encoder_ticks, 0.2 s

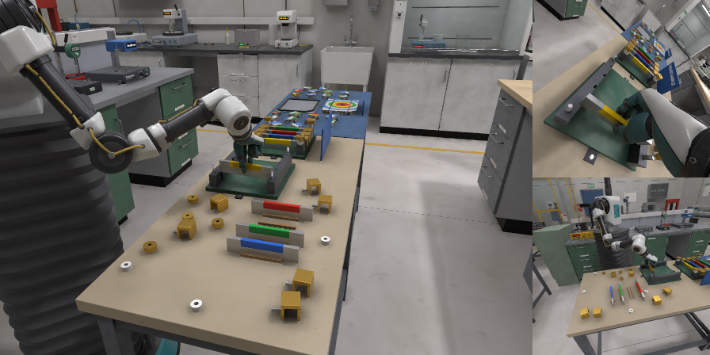R joints 21 11 91 37 -84 -43, 522 -219 923, 2 0 -100, 69 73 1, 5, tips 16 37 124, 24 57 125, 6 56 126, -10 43 56, -22 42 51. Torso joints 459. Base. Camera 90 -1168 1381, 42 80 -43, 88 -47 -1
2285,2169,3085,2465,1093,1561,5,16,37,124,24,57,125,6,56,126,-10,43,56,-22,42,51,459,0,0,2048

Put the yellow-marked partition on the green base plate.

2279,2165,3066,2460,1116,1545,0,17,58,116,22,48,121,6,45,120,-11,42,57,-21,41,51,459,0,0,2048
